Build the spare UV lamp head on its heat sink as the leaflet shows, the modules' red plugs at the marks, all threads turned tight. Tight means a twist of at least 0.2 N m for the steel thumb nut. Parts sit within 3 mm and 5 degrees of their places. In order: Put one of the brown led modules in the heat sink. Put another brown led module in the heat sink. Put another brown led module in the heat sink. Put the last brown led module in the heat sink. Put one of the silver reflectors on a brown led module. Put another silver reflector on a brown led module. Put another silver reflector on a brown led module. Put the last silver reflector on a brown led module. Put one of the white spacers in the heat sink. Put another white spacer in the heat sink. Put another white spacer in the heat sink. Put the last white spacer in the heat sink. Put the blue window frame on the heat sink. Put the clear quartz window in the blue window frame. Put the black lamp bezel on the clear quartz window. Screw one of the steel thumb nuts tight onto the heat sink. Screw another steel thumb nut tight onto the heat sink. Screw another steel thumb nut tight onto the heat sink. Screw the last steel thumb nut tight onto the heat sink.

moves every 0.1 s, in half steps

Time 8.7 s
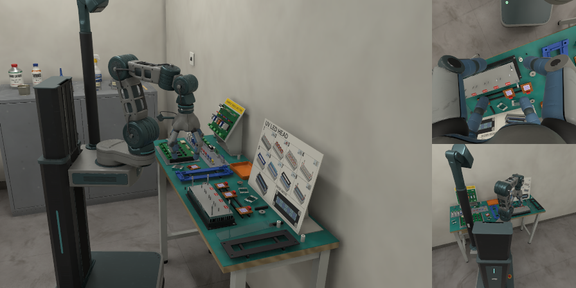C521 R473651615500600500576500566087t500449657i555500658m500555658r445500658e409576648

R533558542500580500500t500510500i488500500m500488500r512500500
R529554543500582498500t500505500i489500500m500489500r511500500
R526552545500582498500t500503500i495500500m500495500r505500500
R522546552500582498500
R517538558500582498500t500505499i494500498m500494498r506500498
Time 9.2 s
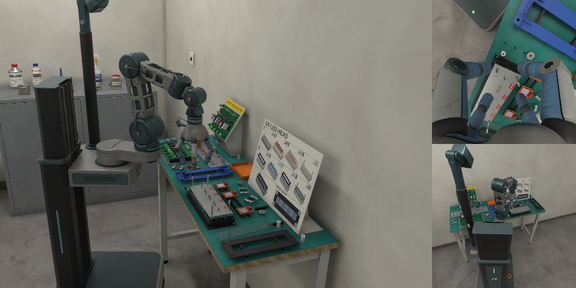C521 R480665627500600500600500496069t500457657i545500658m500545658r455500658e418575655

R512528565500582498500t500501500i498500500m500498500r502500500
R505520570502582498500t500503499i494500499m500494499r506500499
R497512575502582500500t500498501i501500501m500501501r499500501
R493504575502582500500
R489500578500582500500
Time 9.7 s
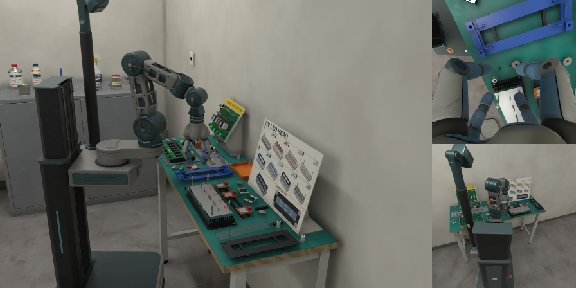C521 R480669646500600500570500429065t500458658i542500658m500542658r458500658e418575666

R489500578500580500500i501500500m500501500r499500500
R490500582500576500500
R488500584502574500500e480500551
R487500590502570498500e480500551
R487500594500566500500
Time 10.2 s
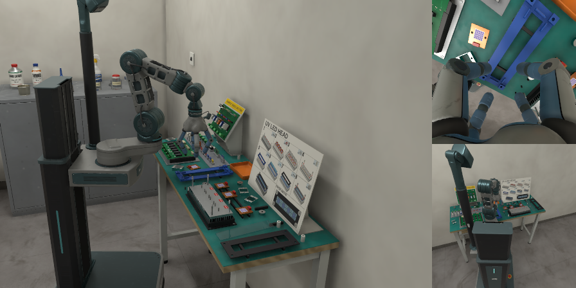C521 R478669669500600500510499400066t500457658i542500657m500542657r458500657e413575679

R488502598500556500500
R486506602502546500500
R487512590502532500500
R492518565502516500500
R496514537
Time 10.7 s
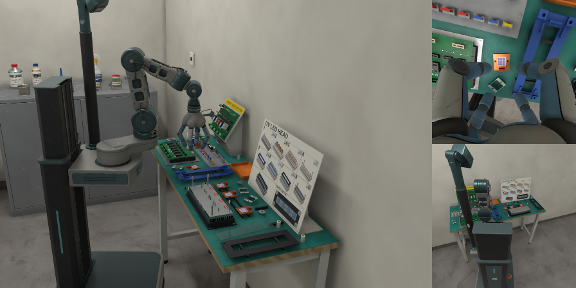C521 R475672691500600500479499402066t500457658i542500657m500542657r458500657e411574686

hold
R500502502500500500500
hold
hold
R500516500
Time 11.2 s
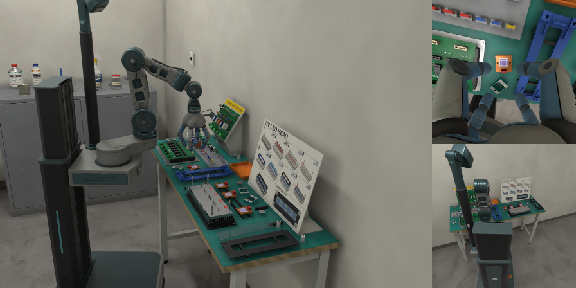C521 R475672692500600500479500402066t500457658i542500657m500542657r458500657e411574687

R500536500
R502564500e538498515
R502582500502500498500e556498527
R500584500e562502527
R498574500e557506521
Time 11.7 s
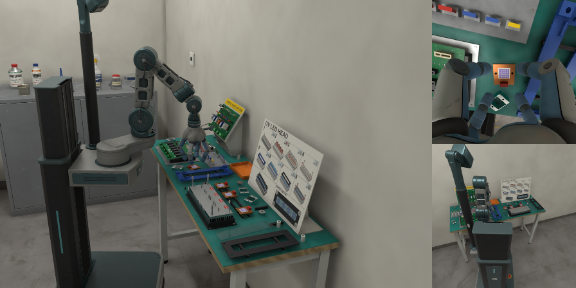C521 R475691692500600500479500402066t500457658i542500657m500542657r457500657e423574691

R498556498e544510515
R500536500e529510510
R500518500
hold
hold
Rt500506500i495500500r505500500
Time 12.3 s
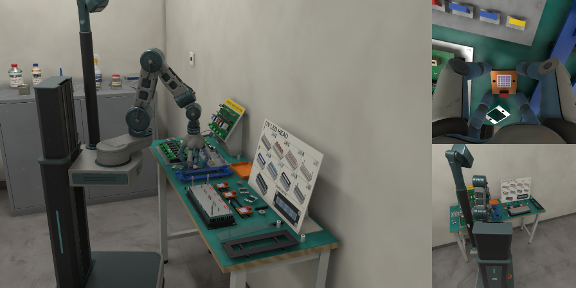C521 R475697692500600500479500402066t500457658i542500657m500543657r458500657e430575693

hold
Rt500506499i495500500
R500502498498502500500i495500499m500494499r505500499e499504508
Rt500505498i492500498m500490498r508500498e497506510
hold
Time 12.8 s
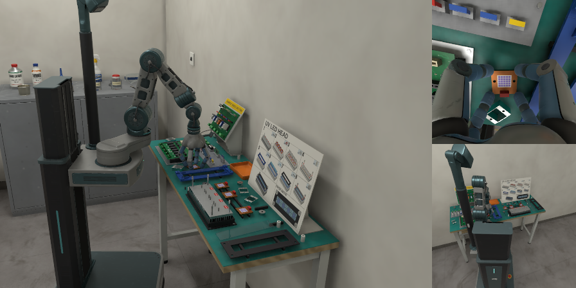C521 R475697692501600500478500402056t500463657i537500657m500539657r462500657e430576694

Rt500505499i492500498m500492498r508500498
R500502498t500505499i493500498m500494499r507500498
R500488498t500505499i493500498m500494498r507500498e487502508
R500468498500498500500t500505499i492500498m500492498r508500498e469498510
R500434496500492500500i491500497m500491497r509500497e447490509
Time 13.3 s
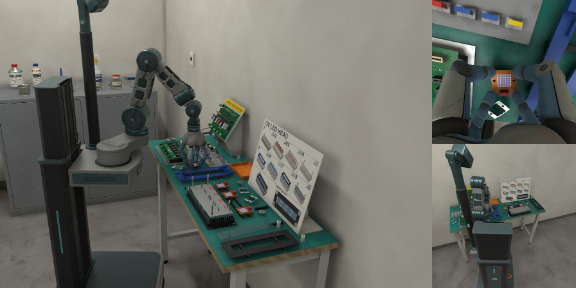C521 R475692692500600500480500402049t500467656i534500656m500535656r465500656e426576695

R503408488500484500500t500506498i490500497m500490497r511500497e434488504
R508402467500466500500t500507497i488500496m500489496r512500496
R513414444498446500500t500508497i487500495m500488496r513500496
R517440425498432502500t500509497i486500495m500486495r515500495
R518466417498424502500i485500495m500485495r516500495
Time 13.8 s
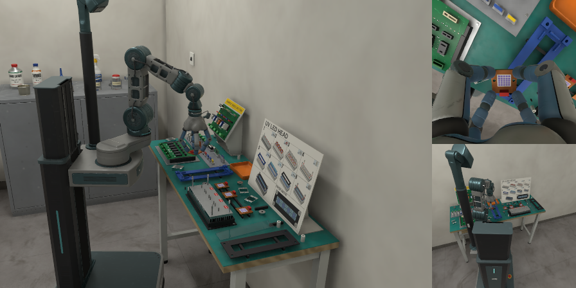C521 R478672679501600500523500403049t500467656i534500656m500535656r465500656e414574694

R520484415498420502500t500510497i483500494m500484495r517500494
R518494417498416502500t500511496i482500493m500483494r518500493
R517498421500414502500t500512496i481500493m500481493r519500493
R517498423500412500500
R517498425498410500500
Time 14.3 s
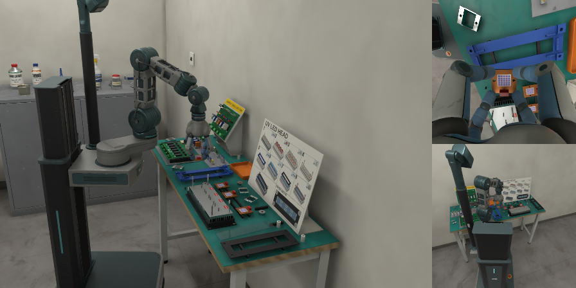C521 R482671658500600500585500447049t500467656i533500657m500535656r465500656e423574686

R517500425498410500500
R517500425498410500500
R517500425500410500500
R517498425500412500500
R517500423498412500500
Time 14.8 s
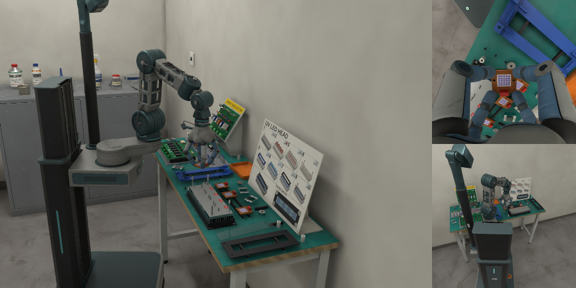C521 R487671638500600500597500526049t500467656i533500657m500535656r465500656e432574675

R516500419498414498500
R518500417498416500500
R519498411500422500500
R521502405500428500500
R522510399498440498500
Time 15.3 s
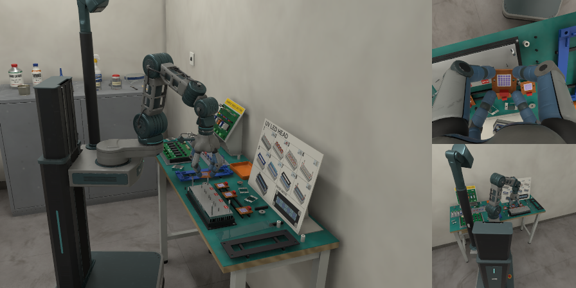C521 R491671614500600501556500583049t500467656i533500657m500535656r465500656e441575659

R522520401498454498500
R516534432500474500500
R506542467500490500500
R501530492
R500510500498500498500
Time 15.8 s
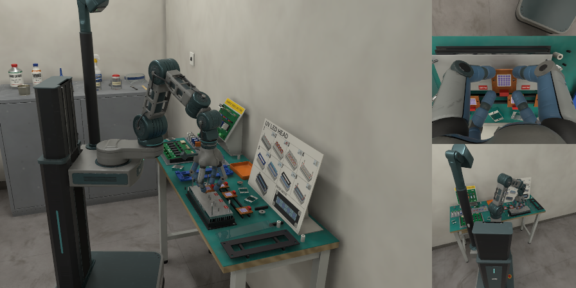C521 R494679602500600500541500591049t500467656i533500657m500535656r465500656e448579645

hold
hold
hold
R502512502
R504526503
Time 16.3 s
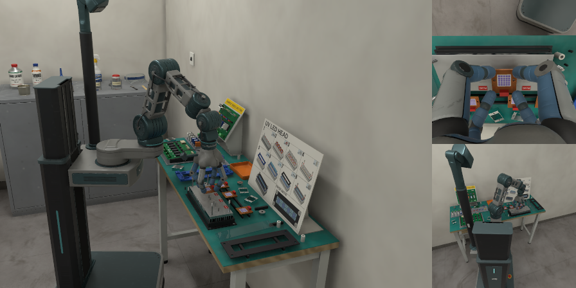C521 R494681602500600500541500591049t500467656i533500657m500535656r465500656e448579645

R504532503
R500528502
R500516500
hold
hold
hold
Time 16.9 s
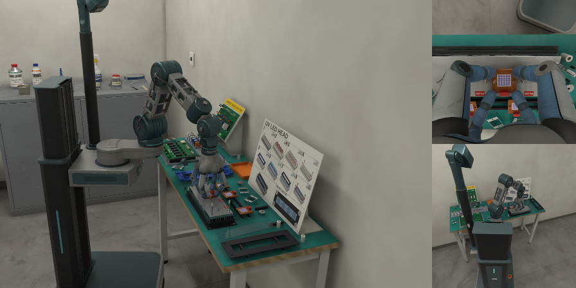C521 R494685602500600500541500591049t500467656i533500657m500535656r465500656e451580644

Rt500511496i483500493m500483493r518500493
Rt500504498i492500497m500491497r509500497
Rt500496500i503500500m500501500r498500500
Rt500493501i506500501m500505501r495500501
Rt500493501i507500501m500506501r494500501
Rt500496501m500505501
Ri502500500r498500500
hold
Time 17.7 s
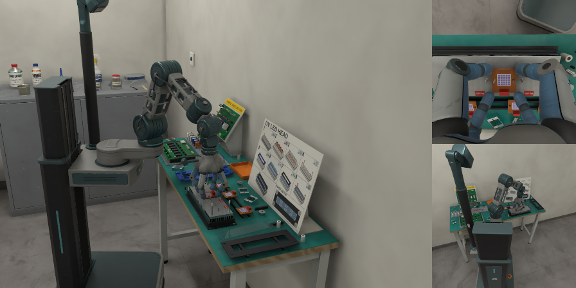C521 R494685602500600500541500591062t500459657i540500657m500540657r460500657e451580644

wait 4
R500490500
R500476500
R508452497
R523426491
R554424479
